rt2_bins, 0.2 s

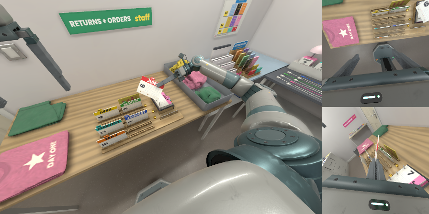R 608 -275 1056, 17 90 -41, 66 -41 -62, 2. L 461 154 1279, 0 0 -100, 0 -100 0, 128. Base. Camera 125 -38 1463, 59 -31 -75, -46 -89 0

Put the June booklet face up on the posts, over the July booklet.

0 128 119 118 142 144 110 254 128 128 128 128 128 128 0 128 128 128
